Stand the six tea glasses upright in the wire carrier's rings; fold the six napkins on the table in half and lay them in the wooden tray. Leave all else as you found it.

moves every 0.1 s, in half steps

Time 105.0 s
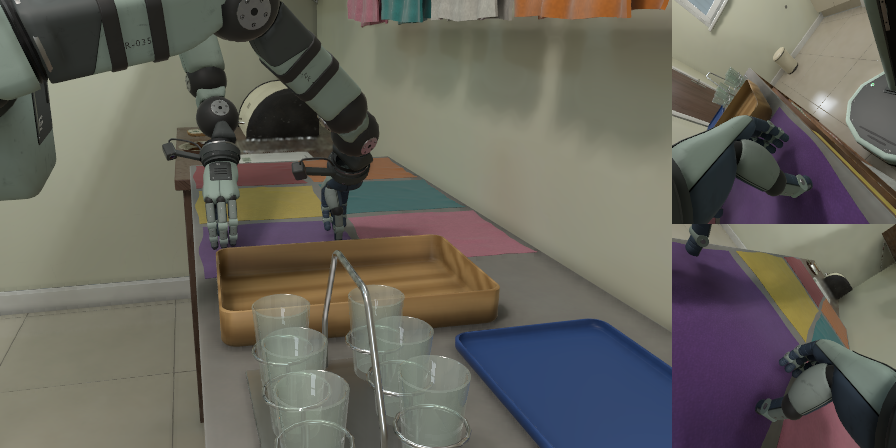C517 R498579502500600500479500598053t513507605i517572605m503572605r490573602e472491430 L452579494500600501480500598053t513493605i518428606m504427605r490426602e431465525

R497498498
hold
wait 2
R498500499 L499500497
R498502499 L499504497
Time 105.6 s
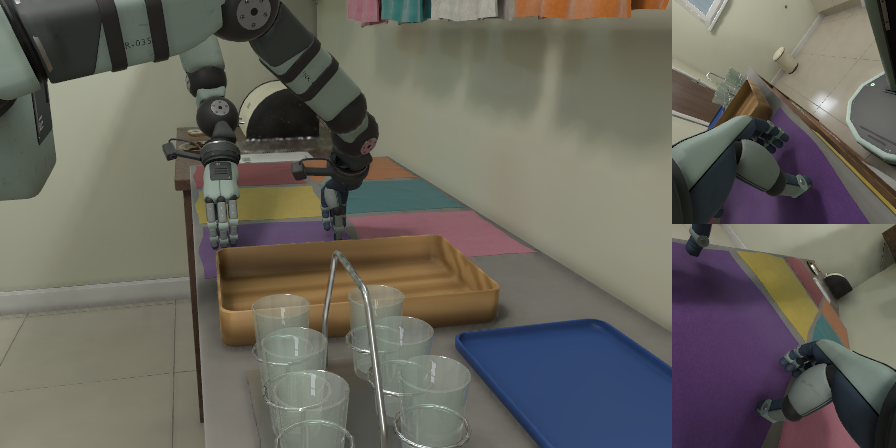C517 R498579502500600500479500598053t513506604i517572605m504573605r490573602e472491430 L452579494500600501480500598053t513493605i518428606m504427605r490426602e431465525

R499504497
R499506497 L498504499
R497506498 L498504499
R497506498 L498506499
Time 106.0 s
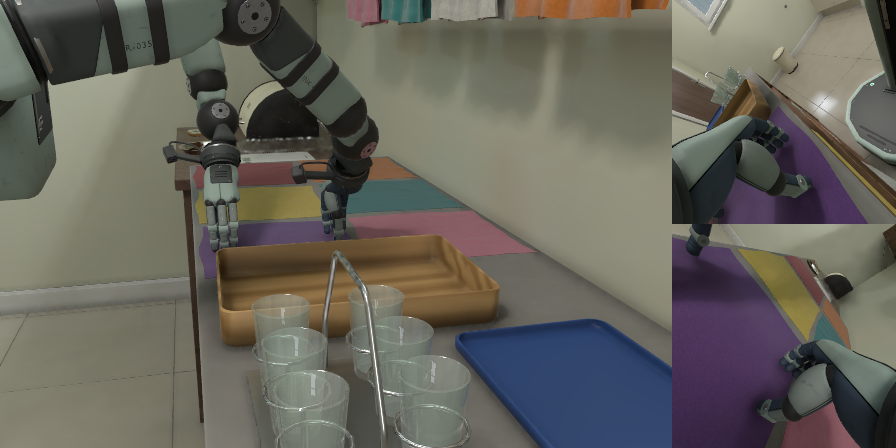C517 R498581502500600500479500598053t513506604i517572605m504573605r490573602e472492430 L452580494500600501480499598053t513493605i518428606m504427605r490426602e432466525

R499504497
R499504497 L498504499
R498504499 L499504497
R498506499 L499506497
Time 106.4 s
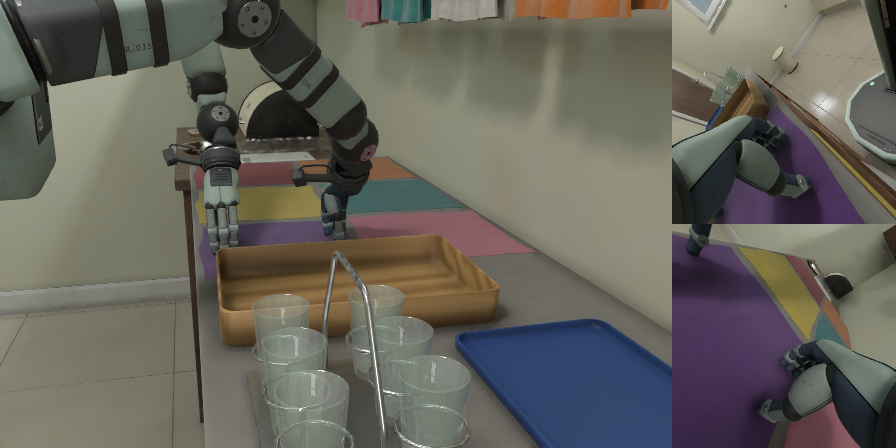C517 R498581502500600500479500598053t513506604i517572605m504572605r490573602e472493430 L452581494500600501480499598053t513493605i518428606m504427605r490426602e433468525

L498506499
R498506496 L498504499
L498506499
Ri500501500 Li500499500
hold
Ri501501500m499501501 L497506501499500502500
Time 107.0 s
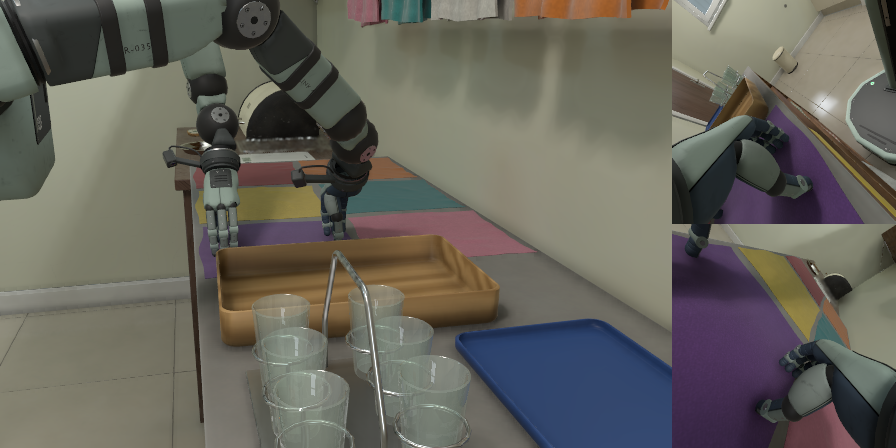C517 R498582502500600501479499598053t513506604i517572605m504572605r490573602e473493430 L452582494500600501480500598053t513494605i518428605m503428605r490426602e433468525

hold
hold
Rt500503500i500499500m500499500r500498500 Lt500499500i500501500m500501500r500502500
Rt500506500i500495500m500495500r500495500 Lt500495500i500504500m500505500r500505500
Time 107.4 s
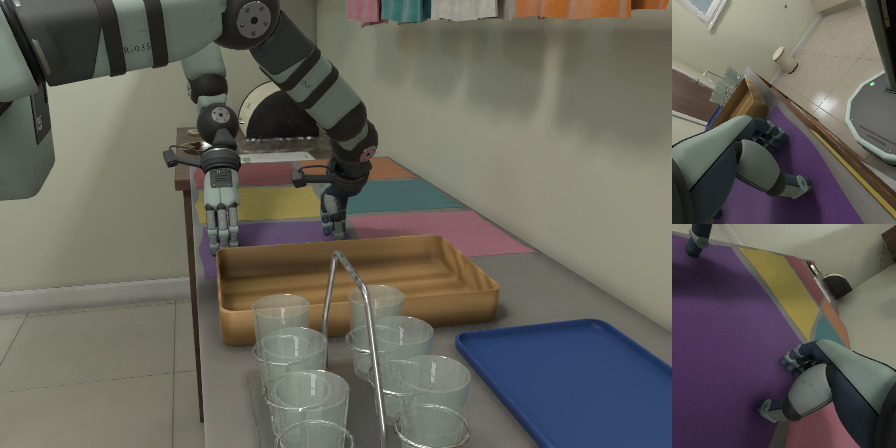C517 R498582502500600501479499598052t513508604i518572605m503572605r490572602e473493430 L452582494500600500480500598053t512494604i518428605m503428605r490427602e433468525

Rr500495500 L497504501
Rt500505500i500495500m500495500r500495500 Li500504500m500505500r500505500
Rt500504500i500495500m500495500r500495500 L498504499t500495500i500505500m500505500r500505500
Rt500504500i500495500m500495500r500495500 Lm500505500r500505500
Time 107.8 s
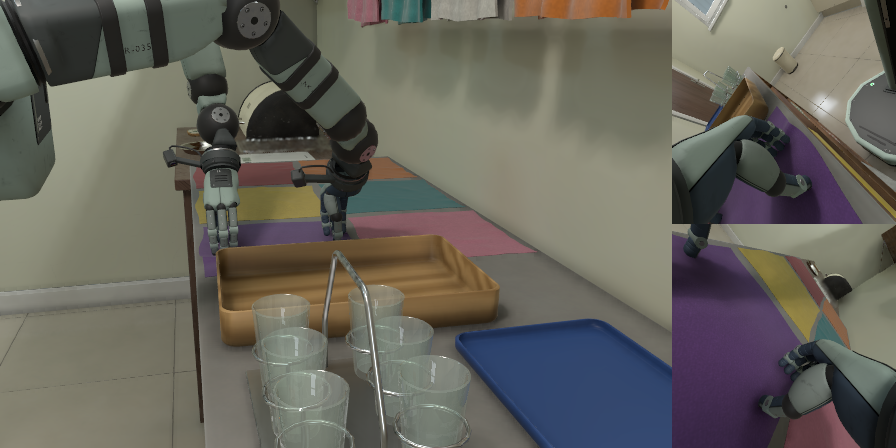C517 R498582503500600501479499598044t513513604i518570605m503568605r490565602e472493430 L452582494500600500480500598048t512493604i518432606m503433605r490434602e433468525

Rt500504500m500495500r500495500 Lt500495500i500505500m500505500r500505500
Rt500504500i500495500m500495500r500495500 Li500505500m500505500r500505500
Rt500504500m500495500r500495500 Lt500495500i500505500m500505500r500505500
Ri500495500m500495500r500496500 Lt500495500i500505500m500505500r500505500
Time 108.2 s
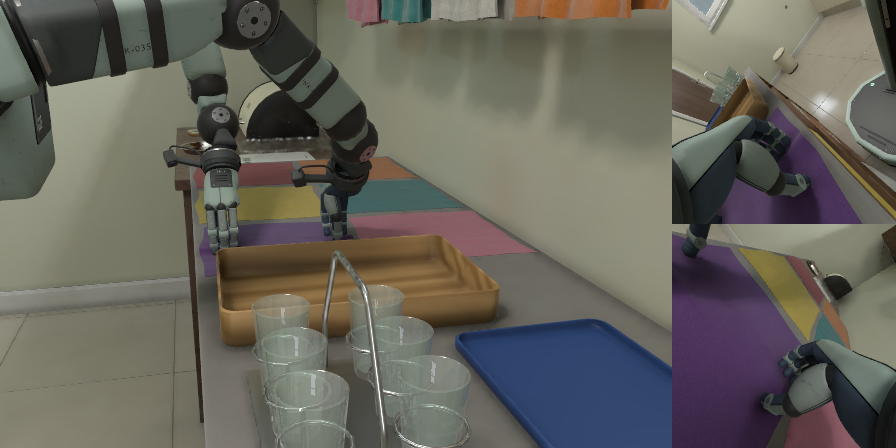C517 R498581503500600501479499598038t513515604i518569605m503563605r490559602e472493430 L452582494500600500480500598042t512491604i518434606m503439605r490440602e433468525

Rt500504500m500495500r500496500 Lt500494500i500506500m500505500r500505500
Rt500504500i500495500m500495500r500496500 Lm500505500r500505500
Rt500504500m500495500r500496500 L497506501t501494500i500507500m500505500r500505500
Rt500505500i500495500m500495500r500496500 Lt501494500i500507499m500505500r500505500
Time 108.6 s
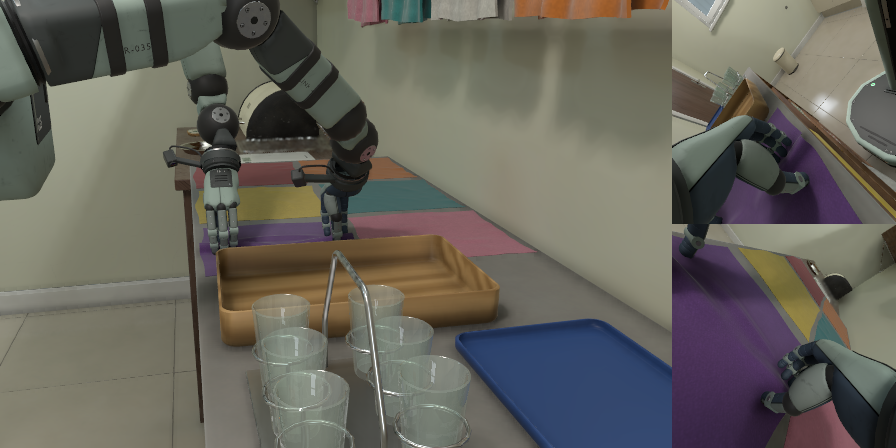C517 R498581502500600501479499598033t513517605i517567605m503558605r490555602e472493430 L452582494500600500480500598035t512489605i517437606m503444605r490445602e433468525

Rt500505500i500495500m500495500r500496500 Li500505499m500505500r500505500
Rt500505500i500495500m500495500r500496500 L499506502t500494500i500502499m500505500r500505500
Rt500506500i500494500m500495500r500496500 L498504499t500494500m500505500r500505500
Rt500506500m500494500r500496500 Lt500493500m500505500r500505500
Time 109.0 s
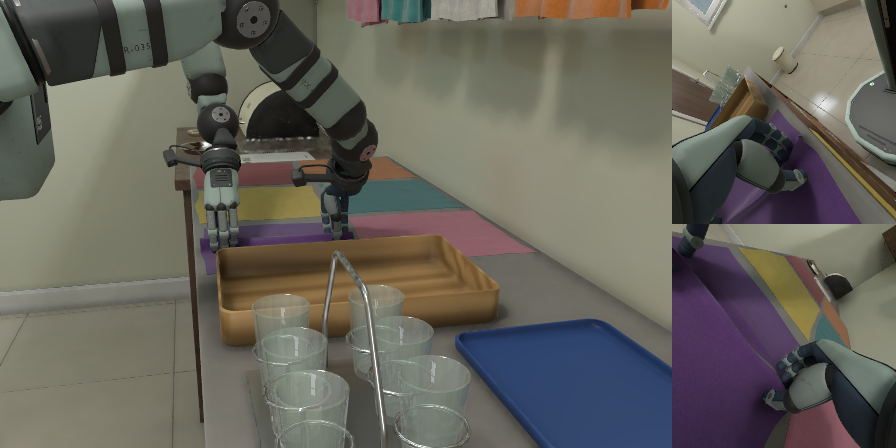C517 R498581502500600500479500598026t513519605i517563606m503553606r490550602e472493430 L452582494500600500480500598028t512486605i518440605m503450605r490452602e433468525

Rt500507500i500494500m500494500r500495500 Lt500492500m500505500r500505500
Rt500502499i500494499m500494499r500495500 Lt501497500m500505500r500505500
R498506499t500502499i500494500m500494500r500495500 Lm500506500r500506500
Ri500495500m500494500r500495500 Li500499500m500506499r500506500
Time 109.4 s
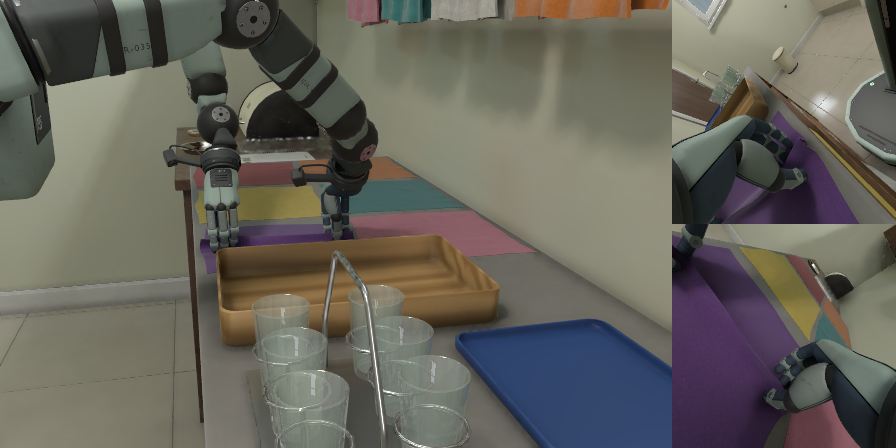C517 R498581502500600500479500598017t513521605i517556605m503546606r490544602e472493430 L452582494500600500480500598024t512485605i518440605m503457606r490459603e433468525

Ri500496500m500495500r500495500 Lm500506499
Ri500495500m500494500r500495500 Lt501490498i500502500m500501499r500494499
Ri500495500m500494500 Lt502478495i500509499m500503498
Ri500495500 Lt503468489i500515496m501506496
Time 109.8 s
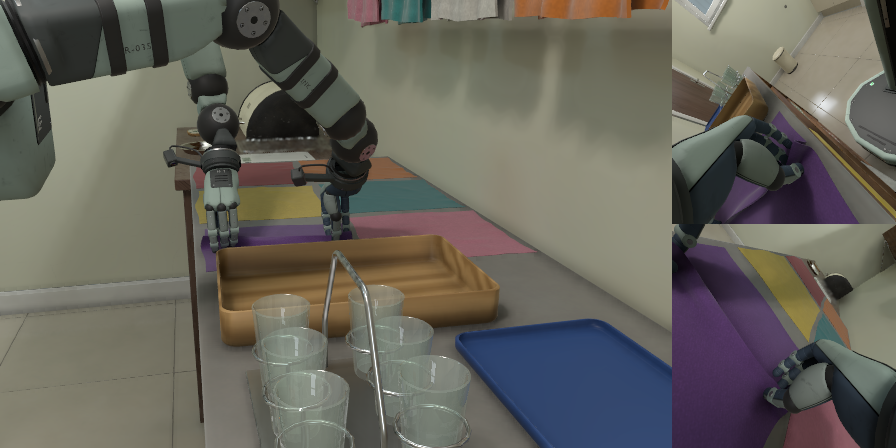C517 R498581503500600500479500598010t513522605i517550605m503539606r490538602e472493431 L452582494500600500480500598007t513471603i518444605m503460604r489455602e433468525

Ri500494500m500500499 Lt503470488i499516495m501508496r500499500
R500506493i500495500 Lt502480491i499512496m501508496r500502501
Ri500495500 L498504499m500509496
Rt501513497i500493497m500496499 Lt501484492i500510497m501510496r500503500
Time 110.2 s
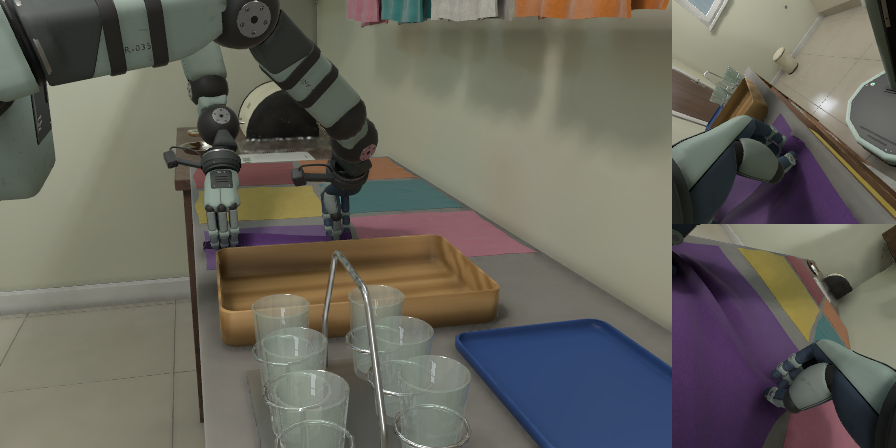C517 R498581503500600501479500598008t513523604i517547607m503540605r490538602e472493430 L452582494500600500480500598000t515462600i517450603m504461604r489456603e433469525

Rt502525492i499486494m501492497 Lt501483492i500511496m501510496r500503500
Rt503531486i499483490m501490495 Lt501483491r500503500
Ri499486493 Lt501482491i500512496r500503500
hold
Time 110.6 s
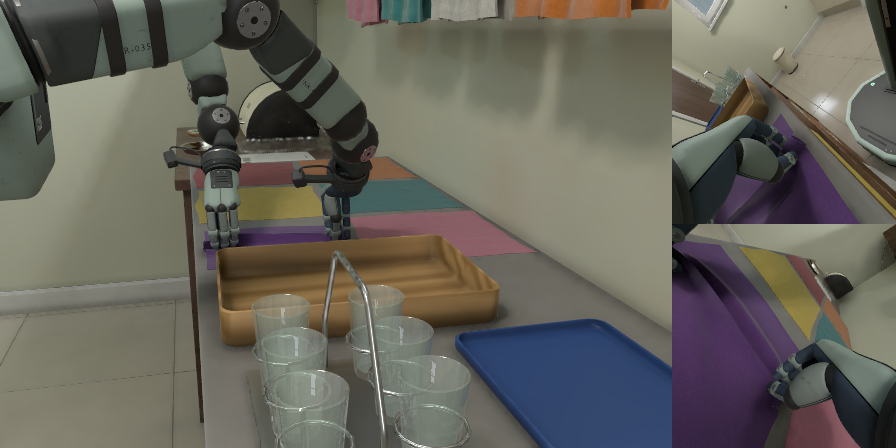C517 R498582502500600500479500598000t514530603i517542604m504537604r490538602e472493430 L452582494500600500480500598000t515463601i517451604m503463604r489460602e433469525

Li500512495
R498506499t502526487 Lt501481490i499513495
hold
hold
Lr500501500
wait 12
R498504499
hold
R497506501
L496504502
hold
hold
hold
R498500499 L497500501
